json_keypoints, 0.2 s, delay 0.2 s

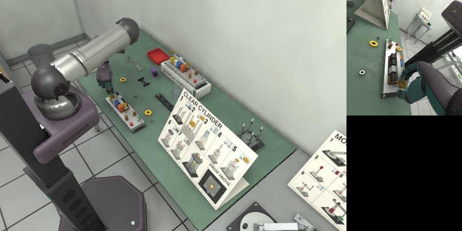R 398 192 86, -2 -2 -100, -67 -74 2, 33, tips 15 23 124, 24 71 125, 6 71 125, -10 41 59, -22 41 54. Base. Camera -174 -697 1009, 51 41 -75, 63 -78 0
{"arm": {"points": [400.6, 194.3, 206.4, 416.4, 212.0, 85.8, 380.5, 172.7, 87.0], "thumb": [14.9, 22.6, 124.2], "index": [24.1, 70.7, 125.2], "middle": [6.3, 71.1, 125.3], "ring": [-9.7, 41.4, 59.2], "little": [-21.9, 40.6, 54.0]}, "base": [0.0, 0.0, 0.000]}

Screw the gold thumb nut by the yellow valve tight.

{"arm": {"points": [395.6, 196.2, 207.5, 387.1, 218.0, 86.7, 408.2, 168.2, 88.3], "thumb": [14.8, 22.6, 124.3], "index": [24.1, 70.9, 125.2], "middle": [6.3, 71.2, 125.2], "ring": [-9.7, 40.6, 64.3], "little": [-21.6, 39.9, 58.1]}, "base": [-0.1, -0.1, 0.000]}
